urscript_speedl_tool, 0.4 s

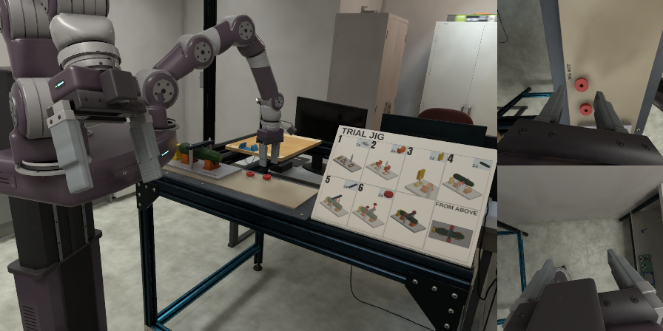R -147 151 407, 30 88 -36, -50 -18 -85, 94. L 91 397 1284, 0 100 0, -73 0 -68, 50. Base. Camera 477, 1 31 95, 100 -4 0

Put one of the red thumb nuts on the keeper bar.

speedl(in_tool([0.000, 0.000, 0.000, 0.00, 0.00, 0.00]), a=5) # right
rq_move(0) # right
speedl(in_tool([-0.003, 0.008, 0.065, 0.02, 0.01, 0.00]), a=5) # left
rq_move(119) # left
set_base([0.000, 0.000, 0.000])
